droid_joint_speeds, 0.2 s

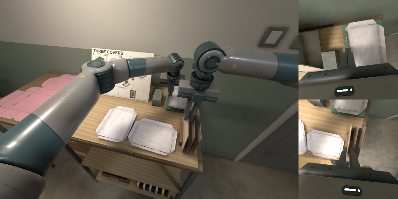R joints 97 37 -84 123 -80 95 -83, 485 -139 148, 0 0 -100, -18 -98 0, 12. L joints 90 0 -94 64 -103 76 -124, 761 -94 55, 30 -6 -95, -18 -98 0, 0. Torso joints 667. Base. Camera 141 4 540, 75 5 -66, 6 -100 0

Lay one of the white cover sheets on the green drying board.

[0.00, 0.00, 0.00, 0.00, 0.00, 0.00, 0.00, 0.90, 0.01, -0.03, 0.00, 0.00, 0.00, 0.02, 0.02, 1.00, 0.000, 0.000, 0.000, 0.00]
